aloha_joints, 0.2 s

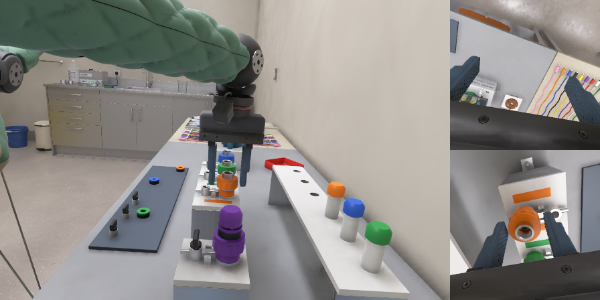R joints 108 53 -107 102 -80 85 144, 782 -309 151, 0 0 -100, -99 11 0, 47. L joints -8 118 27 121 -57 89 -140, 557 416 368, 0 0 -100, 0 100 0, 110. Torso joints 571. Base. Camera 701 -782 335, 15 95 -26, 99 -13 7
[-0.144, 2.068, 0.474, 2.110, -1.000, 1.555, -2.450, 1.00, 1.890, 0.922, -1.875, 1.788, -1.398, 1.482, 2.512, 0.43, 0.571, 0.000, 0.000, 0.000]

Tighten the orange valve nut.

[-0.144, 2.068, 0.474, 2.110, -1.001, 1.554, -2.449, 1.00, 1.875, 0.923, -1.857, 1.786, -1.406, 1.492, 2.002, 0.43, 0.572, 0.000, 0.000, 0.000]
